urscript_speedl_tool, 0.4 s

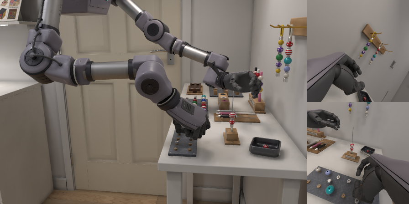R 102 302 778, 3 90 43, 98 6 -21, 4, tips 16 32 108, 22 59 109, 5 44 73, -11 40 65, -27 38 58. L 296 196 918, -17 19 -97, -93 29 22, 21, tips 15 -29 125, 22 -65 126, 5 -65 125, -12 -65 122, -32 -65 109. Base. Camera 338, -1 25 97, 100 2 0

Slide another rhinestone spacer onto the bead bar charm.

speedl(in_tool([0.006, 0.001, 0.011, 0.00, 0.00, 0.00]), a=5) # right
rq_move(243) # right
set_thumb([0.000, 0.001, 0.003]) # right
set_index([0.000, 0.006, 0.002]) # right
set_middle([0.000, 0.001, 0.005]) # right
set_ring([0.000, 0.000, 0.000]) # right
set_little([0.000, 0.000, 0.000]) # right
speedl(in_tool([0.000, 0.000, 0.000, 0.00, 0.00, 0.00]), a=5) # left
rq_move(201) # left
set_thumb([0.000, 0.000, 0.000]) # left
set_index([0.000, 0.000, 0.000]) # left
set_middle([0.000, 0.000, 0.000]) # left
set_ring([0.000, 0.000, 0.000]) # left
set_little([0.000, 0.000, 0.000]) # left
set_base([0.000, 0.000, 0.000])
